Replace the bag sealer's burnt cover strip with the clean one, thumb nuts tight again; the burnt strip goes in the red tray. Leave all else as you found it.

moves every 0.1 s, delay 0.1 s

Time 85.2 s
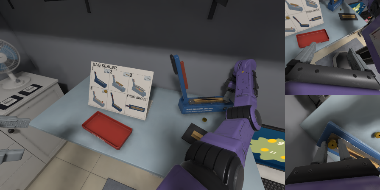C540 R633629400500600501425500434033e593590327 L422571296569562538550497414094e383553192

R500501500500569500500
R500501500500569500500
R500501500500569500500
R500501500500568500500
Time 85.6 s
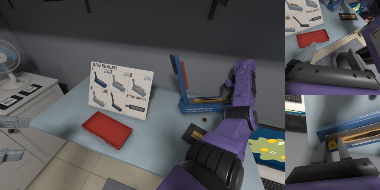C540 R633629400500600501401500510033e592591328 L422571296569562538550497414094e383553192

R500501500500564500500
R500501500500545500500
R500501500500524500500
hold
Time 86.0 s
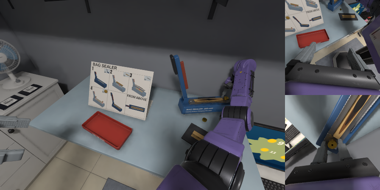C540 R633629400500600500429500571033e590592329 L422571296569562538550497414094e383553192

hold
hold
R500501500500477500483
R500501500500454500500e505496494
